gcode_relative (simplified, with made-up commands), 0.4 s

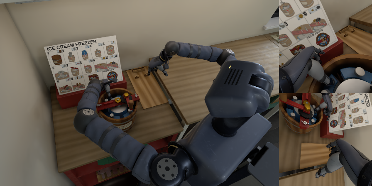R 526 -197 284, -13 -27 -95, 77 57 -27, 68, tips 15 -10 124, 15 102 125, 6 44 74, -10 40 66, -21 39 60. L 677 53 152, -16 -26 -95, -88 47 2, 68, tips 13 9 122, 15 -104 124, 6 -44 74, -9 -40 66, -21 -39 60. Base. Camera 24 408 1063, 45 -43 -78, -63 -78 6

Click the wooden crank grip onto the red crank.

T2 G91 G1 X-1.1 Y-0.7 Z5.4 A0.0 B0.0 C0.0 S64.7
T2 M100 (thumb) 1.0 0.0 0.8
